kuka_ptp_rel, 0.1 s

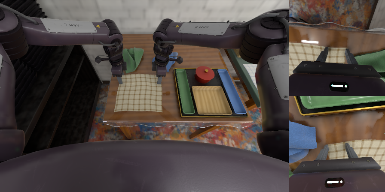R joints 98 15 -115 74 -69 14 60, 553 -86 713, 0 0 -100, -100 1 0, 56. L joints 104 20 -124 79 -63 18 59, 555 138 713, 0 0 -100, 100 -1 0, 56. Torso joints 555. Base. Head 0 60. Camera 121 0 1249, 50 0 -87, 0 -100 0

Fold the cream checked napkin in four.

R: GRIP(51.2)
L: GRIP(51.0)
